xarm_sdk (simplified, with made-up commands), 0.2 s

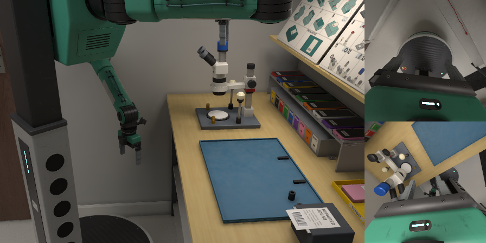R 474 -286 1205, 4 -3 -100, -85 -52 -2, 55. L 269 46 650, 0 0 -100, 0 -100 0, 110. Base. Camera -518 -1132 1494, 62 66 -43, 73 -68 2
right.set_servo_cartesian([474.3, -285.7, 1204.8, -178.9, -2.9, -58.8])
right.set_gripper_position(424)
left.set_servo_cartesian([268.7, 45.9, 650.3, -179.9, 0.1, 0.1])
left.set_gripper_position(850)
base.move(0.0, 0.0, 0.0)

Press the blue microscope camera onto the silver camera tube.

finish()
